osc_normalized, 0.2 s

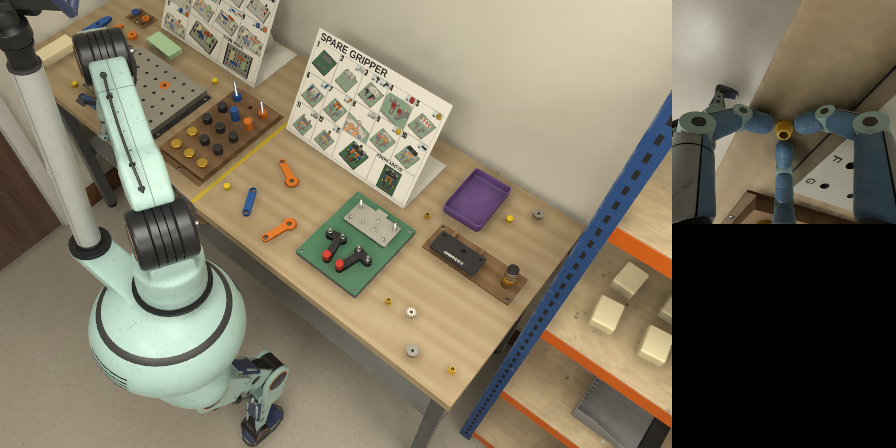R 226 550 -2, 0 -1 -100, 100 -2 0, 23, tips 0 -20 132, 17 10 132, -17 10 132. Base. Camera -305 -655 1322, 43 35 -83, 64 -77 0

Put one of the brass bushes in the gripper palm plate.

[0.000, 0.000, 0.000, 0.000, 0.000, 0.000, 0.76, 0.000, -0.002, 0.005, 0.007, 0.001, 0.009, -0.007, 0.000, 0.009, 0.000, 0.000, 0.000]
